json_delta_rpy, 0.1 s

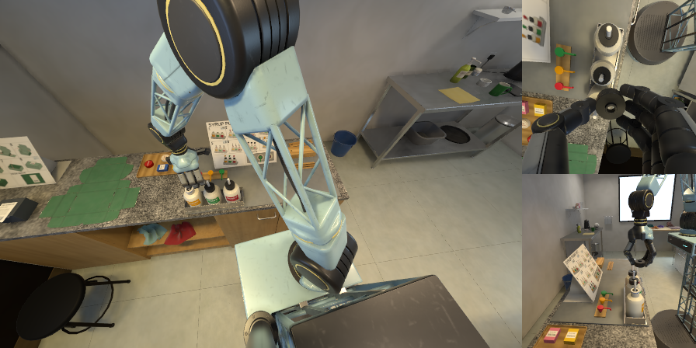R 518 354 287, -2 -4 -100, -100 0 2, 46, tips 0 -33 175, 30 26 177, 0 36 179, -30 25 177. Base. Camera 10 185 940, 56 -15 -81, -26 -97 0

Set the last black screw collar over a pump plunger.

{"arm": {"position": {"x": 2.8, "y": 18.8, "z": 0.3}, "rotation": {"roll": -0.1, "pitch": 0.4, "yaw": 8.6}, "grip": 0.20}}
